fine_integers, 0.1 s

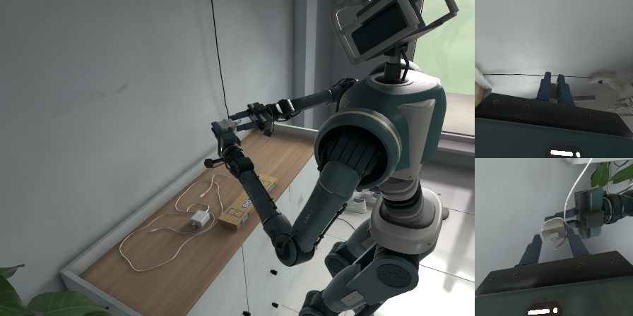R 525 -23 309, 52 85 -1, -82 50 -29, 50. L 573 40 310, 81 -49 31, -26 18 95, 13. Base. Camera -104 895 809, 49 -71 -50, -84 -53 -8
52538,-2253,30906,-9856,12678,5664,5010,57336,4003,31012,11290,6470,8701,1338,0,0,0

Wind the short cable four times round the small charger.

52537,-2252,30905,-9846,12680,5654,4993,56958,3452,31012,11303,6450,8702,7,0,-4,-1
